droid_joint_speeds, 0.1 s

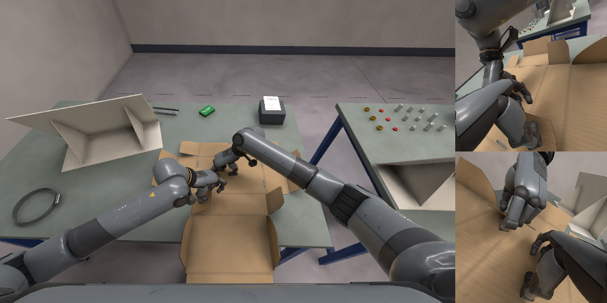R joints 38 23 -49 79 75 -66 -46, 513 16 0, -14 0 -99, 0 100 0, 21, tips 18 21 106, 26 71 108, 6 44 75, -13 40 66. L joints 10 46 -48 124 39 -57 15, 408 56 37, -18 -9 -98, -68 73 5, 21, tips 18 -20 108, 26 -72 109, 6 -44 75, -13 -40 67. Torso joints 691. Base. Head 0 52. Camera 123 0 659, 62 0 -79, 0 -100 0

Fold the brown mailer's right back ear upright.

[0.00, -0.01, 0.00, -0.01, 0.00, 0.00, 0.00, 0.74, 0.000, 0.000, 0.000, 0.000, 0.000, 0.000, 0.000, 0.000, 0.000, 0.000, 0.000, 0.000, -0.01, -0.12, 0.01, 0.07, -0.27, -0.28, 0.40, 0.78, 0.000, 0.000, 0.000, 0.000, 0.000, 0.000, 0.000, 0.000, 0.000, 0.000, 0.000, 0.000, 0.002, 0.000, 0.000, 0.00, 0.00, 0.00]
